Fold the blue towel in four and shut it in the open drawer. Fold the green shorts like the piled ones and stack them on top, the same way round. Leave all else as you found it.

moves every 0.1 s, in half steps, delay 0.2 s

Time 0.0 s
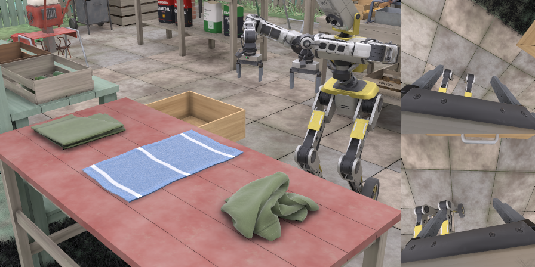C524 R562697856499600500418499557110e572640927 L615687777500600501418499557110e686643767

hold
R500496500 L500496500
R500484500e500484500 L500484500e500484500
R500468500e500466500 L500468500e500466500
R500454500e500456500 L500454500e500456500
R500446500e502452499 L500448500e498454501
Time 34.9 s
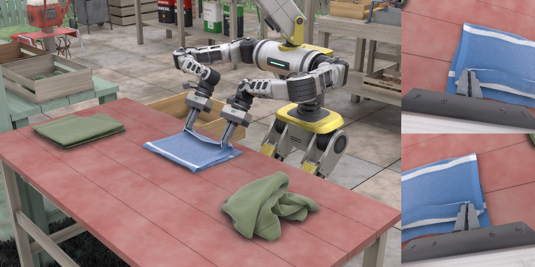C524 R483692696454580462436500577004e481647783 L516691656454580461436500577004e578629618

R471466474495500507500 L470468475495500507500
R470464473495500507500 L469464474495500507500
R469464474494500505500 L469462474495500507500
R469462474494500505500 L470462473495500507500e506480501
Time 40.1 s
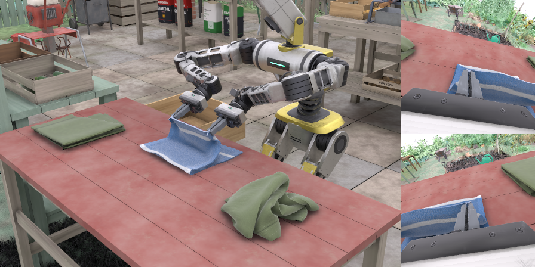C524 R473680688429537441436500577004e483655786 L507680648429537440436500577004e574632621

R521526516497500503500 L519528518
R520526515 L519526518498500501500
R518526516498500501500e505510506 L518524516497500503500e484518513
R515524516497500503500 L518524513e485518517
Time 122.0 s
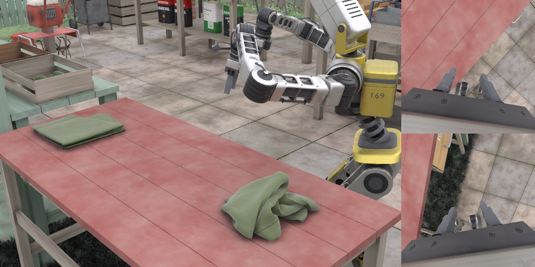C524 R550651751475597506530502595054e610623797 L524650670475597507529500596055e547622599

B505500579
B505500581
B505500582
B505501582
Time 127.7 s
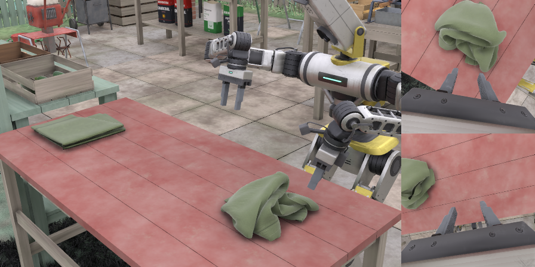C524 R522651636481596482435502576054e515623712 L573673540472594518552499585046e655639551

L498526488498518501500
L497524490500518503500
L497524490501516502500
L498522491500514500500
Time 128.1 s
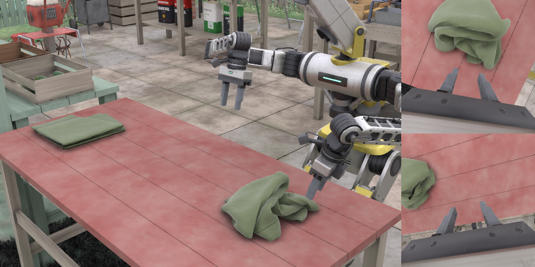C524 R522651636481596482435502576054e515623712 L573679537474594522564500576046e652641552

L499512496500508500500
hold
L500500500
hold
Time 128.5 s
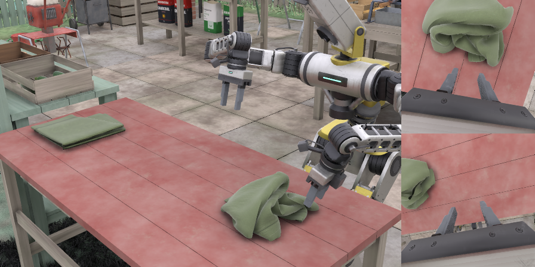C524 R522651636481596482435502576054e515623712 L572682536476594524571500571046e650642552

L500500500
L498500501
R502500499 L497500503500502500500 B501500502
R502500496 L498500504 B502500505
R502500493500498500500 L499500506 B502500507
R502500493 L498500507 B503500508
R502500496500498500500 L495498509500502500500 B503500509
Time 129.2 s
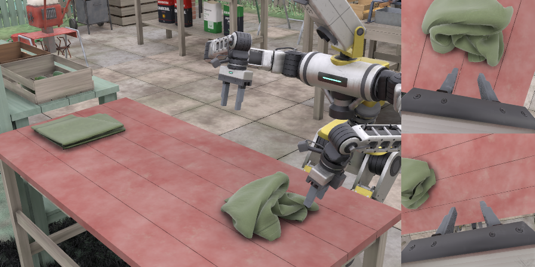C524 R523651634482597481434502575054e514623709 L573682536476594524571500571046e651642552

R499500496 L490500510500504500500 B504500510
R502500496 L489500514500504500500 B505500512
R503500495500498500500 L487500516500504500500 B505500514
R502500493 L485500517500504500500 B505500515
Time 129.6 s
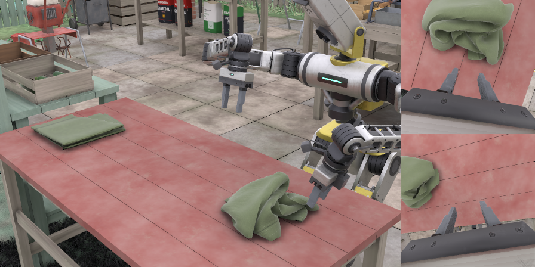C524 R523651629482597481431502572054e512623703 L574682535475594524570500572046e652642551

R503500495 L484500518500506500500 B506500517
R503500495 L481500521500506500500 B507500518
R501500494500498500500 L479502522500506500500e484494500 B507500519
R502500496 L476500524500508500500 B507500520
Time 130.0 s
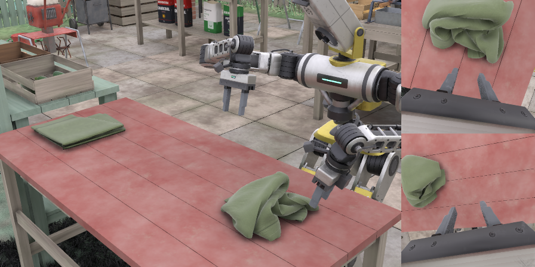C524 R524651621484597480426502568054e509623694 L576682535475594524569500572046e654643551

L476498524500508500500 B508500521
R500500497 L474500526500508500500 B508500521
R502500496 L472502525500508500500 B508501522
R503500497500498500500 L471500528500508500500 B508501523
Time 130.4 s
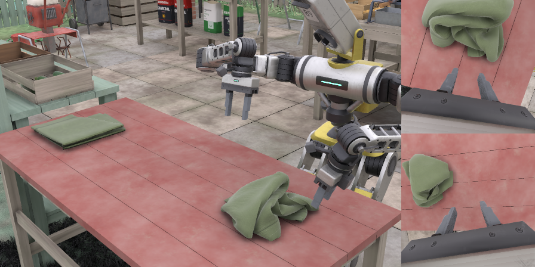C524 R526651611485597479422502562054e505623683 L577682534475594523568500573046e655642550

L471500528500508500500 B509500524
L470500529500508500500 B509500524
L465500530500508500500 B509500524
L465500530500510500500 B509500523
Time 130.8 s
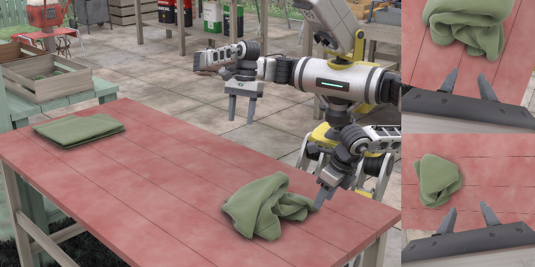C524 R529651600487597477417502556054e503623670 L578682534475594523568500573046e656642550

L467500529500510500500 B509500523
R499500498 L467500529500510500500 B508500524
R502500499 L470500529500508500500e476492502 B508500524
L470500529500508500500 B508500523
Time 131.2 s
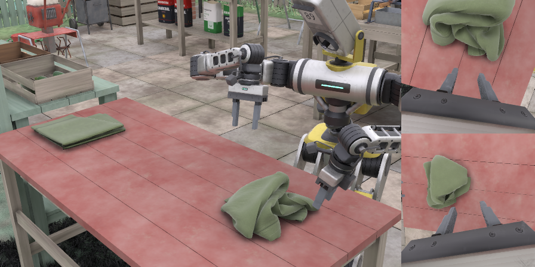C524 R531651590489597477413502550054e500623658 L577682534475594523568500574046e656643550

L466498528500510500500 B508501522
R498500501 L466500528500510500500 B508501522
R498500501 L469500528500508500500 B508500521
R497500503 L469500528500508500500 B508500520
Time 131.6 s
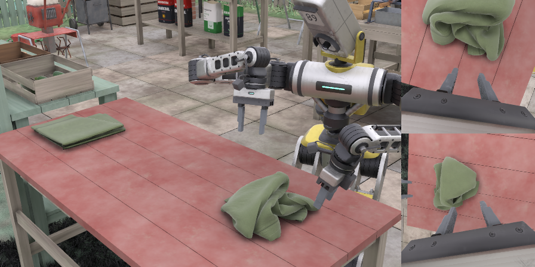C524 R535651580490597476410502543054e500623646 L578682534475594523568500574046e656642550

R495500504500502500500 L469500525500508500500 B507500519
R497500503 L472500523500508500500 B506500518
R497500503 L472500523500508500500 B506500516
R495500504 L474500521500508500500 B506500515
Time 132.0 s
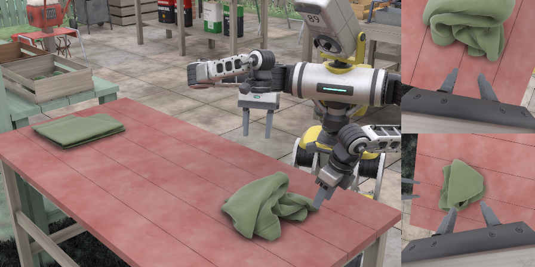C524 R538651573491597475408502538054e499623637 L577682534475594523568500574046e656642550

R497500503500502500500 L477500519500506500500 B505500514
R497500503 L478500518500506500500 B504500513
R498500504 L480500516 B504500511
R495500504 L482500512500504500500 B504500509
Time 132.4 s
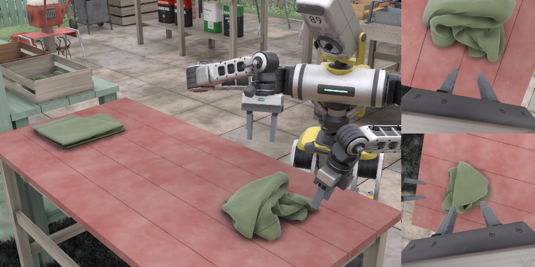C524 R541651568492597475406502535054e499623630 L576682534475594523568500573046e654642550

R495500504500502500500 L483500511500506500500 B503500507
R495500504 L486500511 B502500506
R497500505 L489500509500502500500 B501500504
R495500504500502500500 L491500505501502502500 B501500503
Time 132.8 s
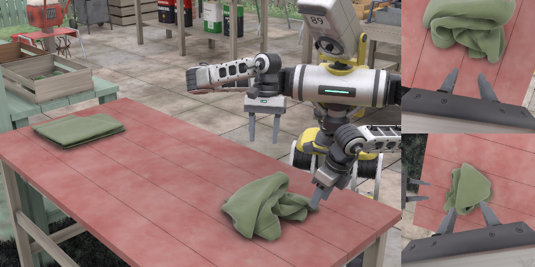C524 R541651565493597475406502533054e498623627 L575682534476594524569500572046e653642550

R495500504 L493500503
R497500503 L494500502500502500500
R495500504500502500500 L494500502
R497500503
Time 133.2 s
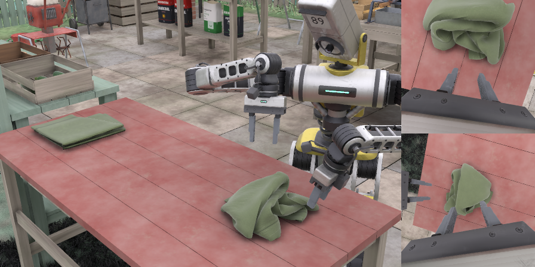C524 R541651565493597475406502534054e498624627 L574682535475594524570500572046e652642550

hold
hold
R500500500 L500510510501494502497
L501522520503486503500
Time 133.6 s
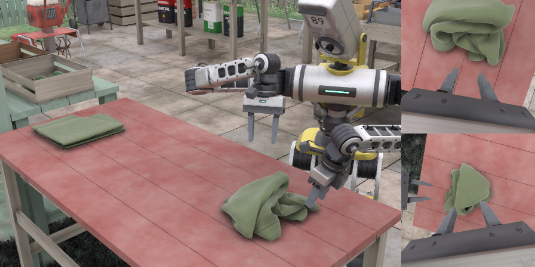C524 R541651565492597475406502535054e497624627 L573682535476594524570500571046e651642550

L500530526504482505497
L497530525504480505496
L493532526504480505500
L490534523504480505500
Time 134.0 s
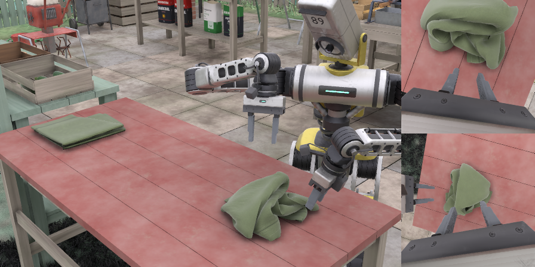C524 R541651565492597475406502534054e497624627 L573687540471593523562500578039e657647550

L489532522503484503500
L485530520501490502500
L484528518
L484524515
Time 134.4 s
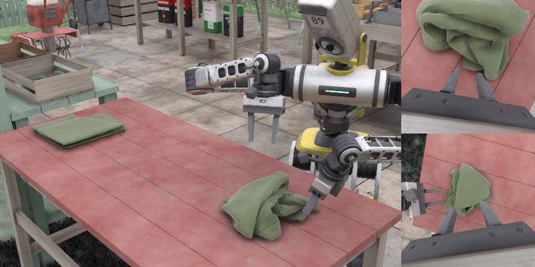C524 R541651565492597475406502534054e497624627 L571694544465592521551500586039e659652551

L492514509
L497504503
hold
hold
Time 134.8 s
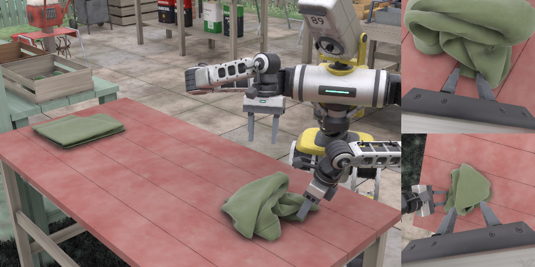C524 R541651565492597475406502534054e497624627 L568698547465591521550500587039e657654551

L497502503
L497506505
L497510505498500501500
L495512507
L497510505
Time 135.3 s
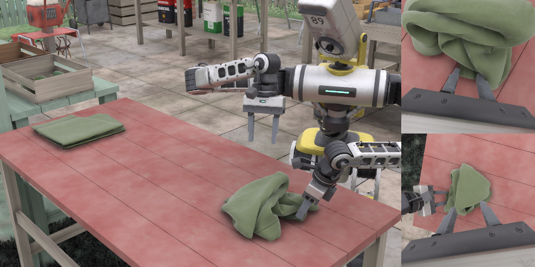C524 R541651565492597475406502534054e497624627 L567699548465591520550500586039e657655551

L497508505500500500497
L498506504
hold
hold
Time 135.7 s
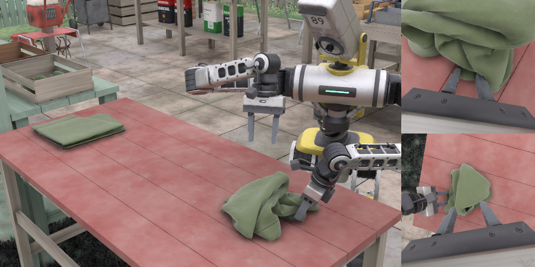C524 R541651565492597475406502534054e497624627 L567701549465591520550501586036e657656552

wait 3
L500504500
hold
L500504500
L500504500
L498506501
hold
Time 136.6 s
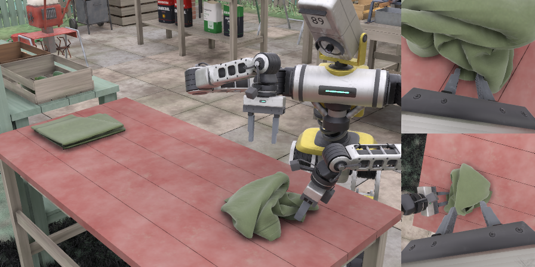C524 R541651565492597475406502534054e497624627 L567702549465591520550500586036e657656552

L499504498
L499504498
hold
L500504500500500500497
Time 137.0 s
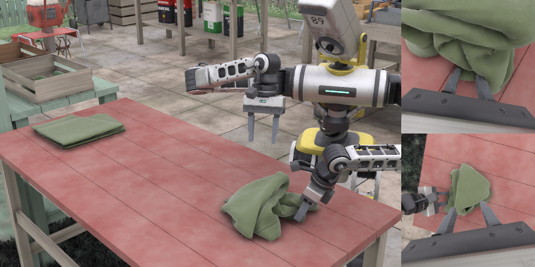C524 R541651565492597475406502534054e497624627 L567702549465591520550500586036e657656552

L500506500
hold
hold
L500504500500500500496
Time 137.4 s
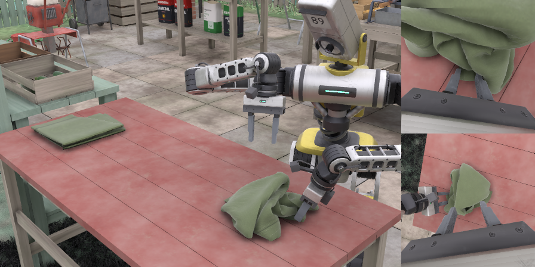C524 R541651565492596475406502534054e497624627 L567702549464591521550500586033e657656552

hold
hold
hold
L500506500499500498496
hold
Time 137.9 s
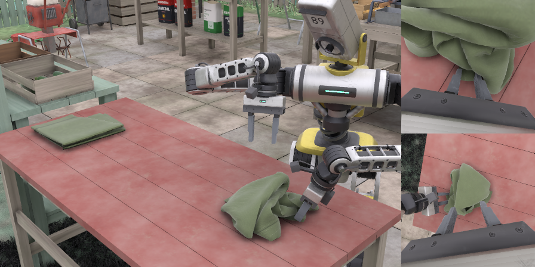C524 R541651565492597475406502534054e497624627 L567702549464591521550500586029e657656552

L500502500
L500504500
L500504500498500501497
L500504500
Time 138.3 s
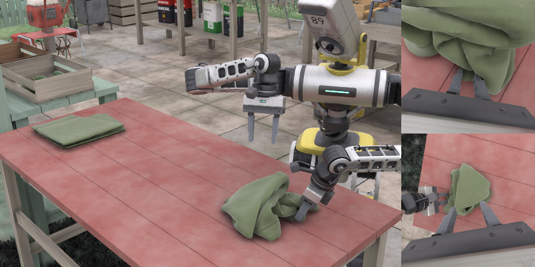C524 R541651565492597475406502534054e497624627 L567703549465591521550500587025e656656552

L500504500500500500495
L500506500
L500506500500500500496
hold
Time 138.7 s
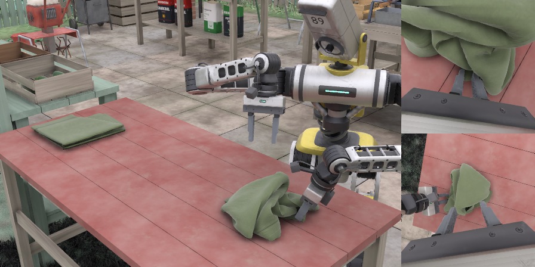C524 R541651565492596475406502534054e497624627 L567703549464591520550501587018e657657552

L500504500499500498496
L500506500
L500506500502500499497
hold
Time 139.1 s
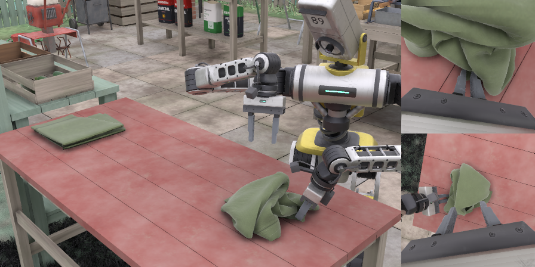C524 R541651565492596475406502534054e497624627 L567703549464591520550501587011e657657552

L500504500500500500497
hold
L502506499499500498507
hold
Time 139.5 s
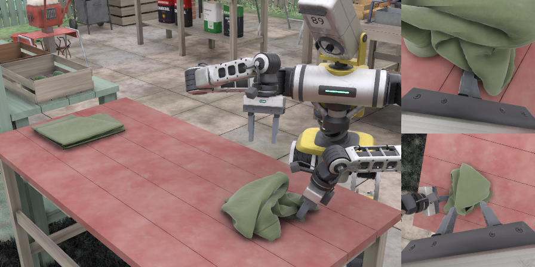C524 R541651565492597475406502534054e497624627 L567703549464591520550500587000e657657552

L500500500500500500500
hold
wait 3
L500502500500500500495
hold
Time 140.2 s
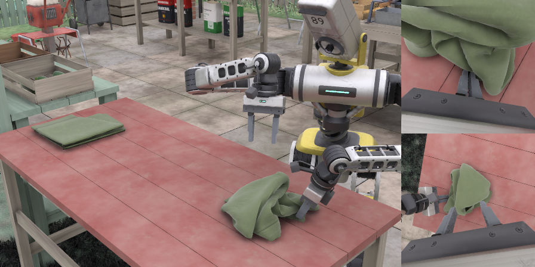C524 R541651565492597475406502534054e497624627 L567703549464591520550501587004e657657552

L500504500
hold
hold
hold
L500506500
hold
L500504500
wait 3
L499502498
L500498497500500497510
L503494497499500496506
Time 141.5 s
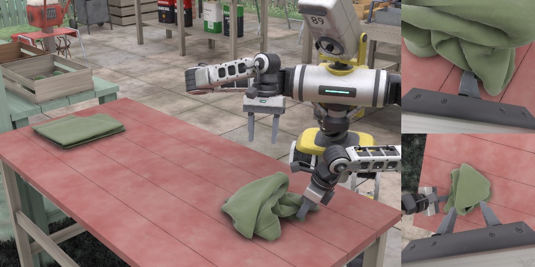C524 R541651565492597475406502534054e497624627 L567703549464591520550501587000e657657552

L502492499
L502490499499500498500
L503488497497500497517
L503488497498500494500
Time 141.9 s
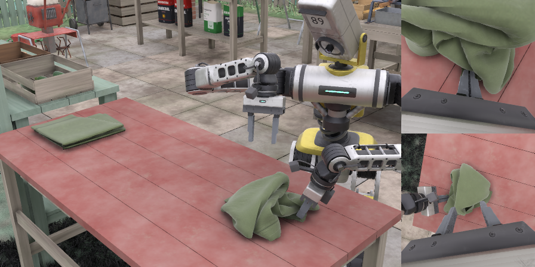C524 R541651565492597475406502534054e497624627 L567702549466592520550500587002e656655552

L503488497495502491534
L506488498494502489500
L506490498493502488514
L504494499493502488500
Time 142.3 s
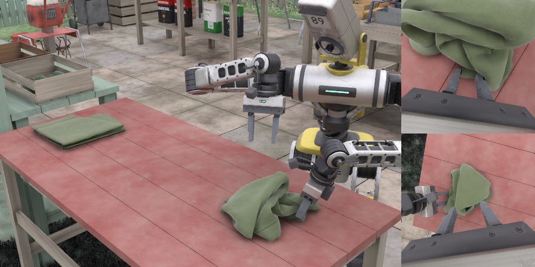C524 R541651565492597475406502534054e497624627 L568699548471594517551500586041e654652551

L503500503494504489511
L499504506495504491500
L497506505495502491500
hold
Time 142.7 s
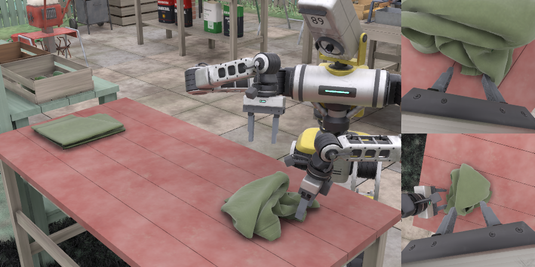C524 R541651565492597475406502534054e497624627 L569698549479597513553500585066e651650551

L498502501
hold
hold
hold
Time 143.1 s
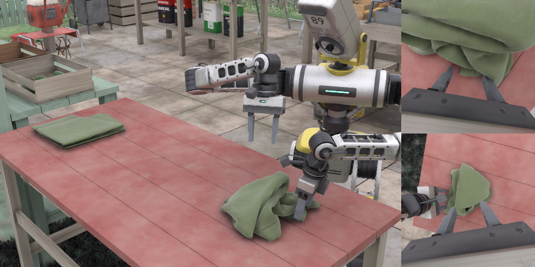C524 R541651565492597475406502534054e497624627 L568699549483598512553499585066e649649552

hold
L501504502
L503508503
L504510502
L505510503
L505510503498500501500
L505510503
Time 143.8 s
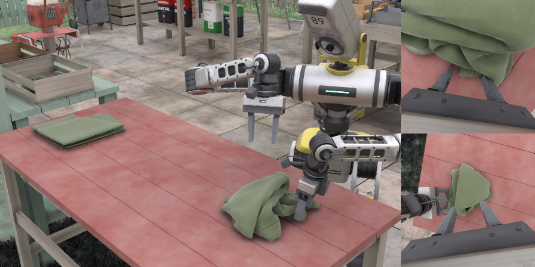C524 R541651565492597475406502534054e497624627 L569700549483598512553499585066e650651552

L504510502
L503508500
L501506502
hold
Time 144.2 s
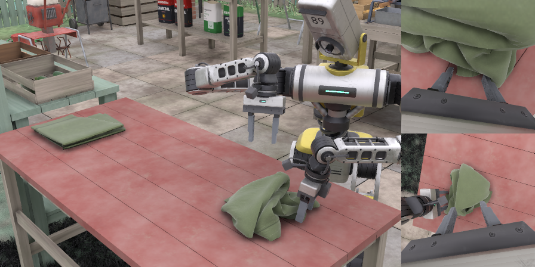C524 R541651565492597475406502534054e497624627 L570703550482598511553500585066e651652552

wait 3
L500502500
L500504500
L500506500
hold
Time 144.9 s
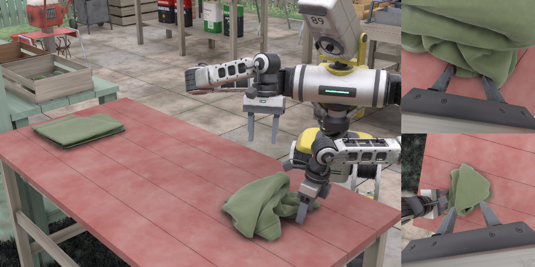C524 R541651565492597475406502534054e497624627 L570703550482598511553500585066e651652552

hold
L500502500
L500504500
L500504500500500500495
hold
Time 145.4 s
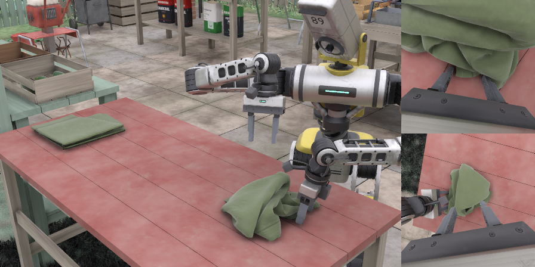C524 R541651565492597475406502534054e497624627 L570704550482598511553500585066e651652552

L500502500
L500504500
L500504500500500500495
hold
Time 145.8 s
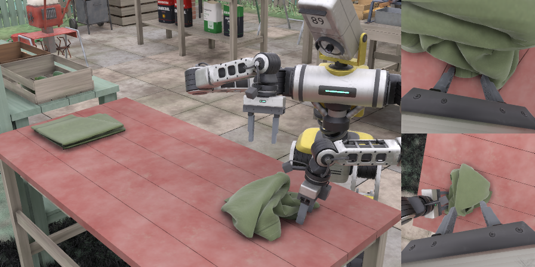C524 R541651565492597475406502534054e497624627 L570704550482598511553500585061e651652552

L497504497498500501496
hold
L499506498500500500495
hold
